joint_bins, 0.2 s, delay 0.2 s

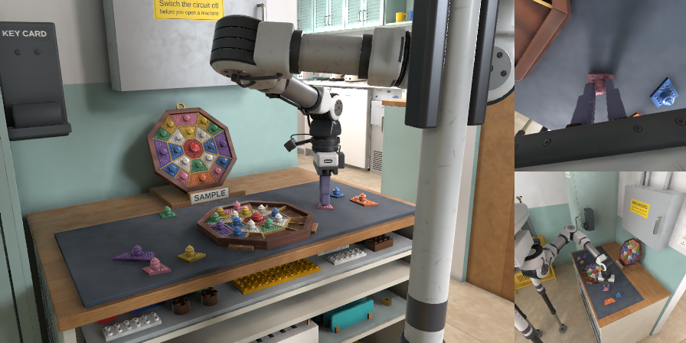R joints -66 98 109 123 94 69 -128, 631 52 34, 0 0 -100, 95 -32 0, 16. Torso joints 647. Base. Camera -309 513 365, 93 -29 -24, -30 -95 -3

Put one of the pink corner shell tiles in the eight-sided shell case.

126 132 122 130 122 131 129 1 128 128 128 128
